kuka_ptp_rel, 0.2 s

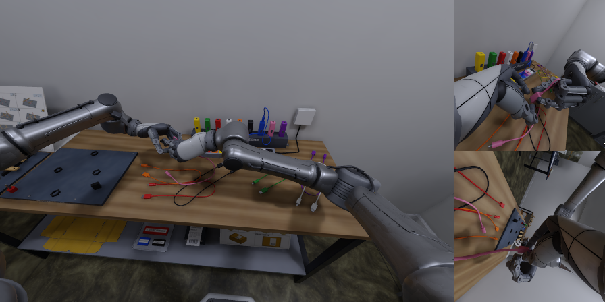R joints 59 24 -59 113 62 -33 -76, 565 221 173, 62 71 -33, -76 65 -4, 2, tips 17 39 134, 17 65 135, 7 49 68, -11 46 60. L joints 52 71 -50 93 147 -61 -6, 577 236 153, -55 -66 -51, -77 64 0, 14, tips 16 -29 122, 18 -72 123, 7 -47 78, -11 -44 70. Torso joints 652. Base. Head 4 42. Camera 139 8 557, 74 5 -68, 7 -100 0

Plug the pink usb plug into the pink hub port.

R: PTP_REL {A1 -0.01, A2 0.01, A3 0.01, A4 0.05, A5 -0.05, A6 -0.02, A7 0.04}
R: GRIP(0.0)
L: PTP_REL {A1 1.47, A2 1.19, A3 -0.08, A4 -0.15, A5 -3.24, A6 -0.50, A7 -0.51}
L: GRIP(14.4)
L: SET_index({index_x 0.2, index_y -1.0, index_z 1.1})
L: SET_middle({middle_x 0.0, middle_y 0.8, middle_z 1.4})
